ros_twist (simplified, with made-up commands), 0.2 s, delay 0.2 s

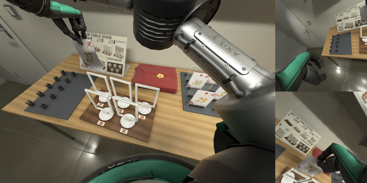R 550 77 389, 8 -18 -98, 79 -58 18, 0, tips 15 41 124, 24 50 126, 6 50 125, -10 42 56, -22 42 51. L 243 472 452, -2 0 -100, -98 -21 2, 22, tips 15 -28 124, 24 -65 125, 6 -65 125, -10 -40 66, -21 -39 60. Base. Head -17 48. Camera 89 -22 558, 62 -19 -76, -29 -96 1

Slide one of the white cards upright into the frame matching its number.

right_twist: {linear: {x: 0.002, y: -0.004, z: -0.014}, angular: {x: 0.00, y: 0.00, z: 0.00}}
right_gripper: {position: 0.000}
right_thumb: {thumb_x: 0.000, thumb_y: 0.000, thumb_z: 0.000}
right_index: {index_x: 0.000, index_y: 0.000, index_z: 0.000}
right_middle: {middle_x: 0.000, middle_y: 0.000, middle_z: 0.000}
right_ring: {ring_x: 0.000, ring_y: 0.000, ring_z: 0.000}
right_little: {little_x: 0.000, little_y: 0.000, little_z: 0.000}
left_twist: {linear: {x: 0.000, y: 0.000, z: 0.000}, angular: {x: 0.00, y: 0.00, z: 0.00}}
left_gripper: {position: 0.022}
left_thumb: {thumb_x: 0.000, thumb_y: 0.000, thumb_z: 0.000}
left_index: {index_x: 0.000, index_y: 0.000, index_z: 0.000}
left_middle: {middle_x: 0.000, middle_y: 0.000, middle_z: 0.000}
left_ring: {ring_x: 0.000, ring_y: 0.000, ring_z: 0.000}
left_little: {little_x: 0.000, little_y: 0.000, little_z: 0.000}
cmd_vel: {linear: {x: 0.000, y: 0.000}, angular: {z: 0.00}}
head: {pan: 0.00, tilt: 0.00}
